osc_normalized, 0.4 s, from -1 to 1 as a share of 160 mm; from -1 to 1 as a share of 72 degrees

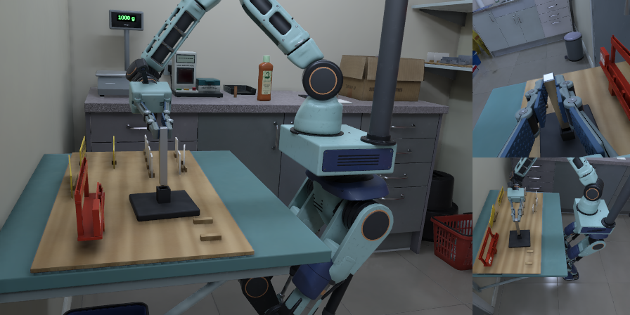R 481 156 186, -8 94 -34, 100 9 -1, 15. Base. Camera 583 1109 380, -27 -93 -26, -96 27 5

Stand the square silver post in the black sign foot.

[-0.008, 0.001, -0.059, 0.000, 0.000, 0.000, 1.00, 0.000, 0.000, 0.000]
